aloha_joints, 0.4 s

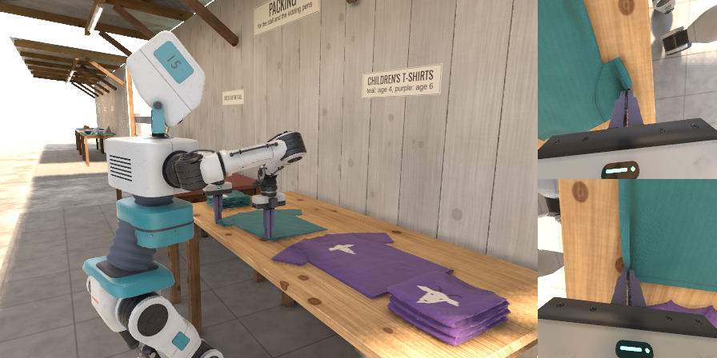R joints 105 29 -120 100 -80 66 -12, 457 -136 23, 0 0 -100, 97 -24 0, 4. L joints 99 42 -112 105 -87 73 -43, 448 196 24, 0 0 -100, -97 24 0, 4. Torso joints 293. Base. Camera -526 -1162 506, 68 71 -18, 72 -69 0
[1.735, 0.738, -1.958, 1.826, -1.518, 1.275, -0.755, 0.03, 1.840, 0.506, -2.101, 1.739, -1.388, 1.149, -0.201, 0.03, 0.293, 0.000, 0.000, 0.000]

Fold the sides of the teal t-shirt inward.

[1.753, 0.821, -1.969, 1.977, -1.554, 1.284, -0.683, 0.01, 1.863, 0.520, -2.106, 1.874, -1.423, 1.136, -0.080, 0.01, 0.293, 0.000, 0.000, 0.000]
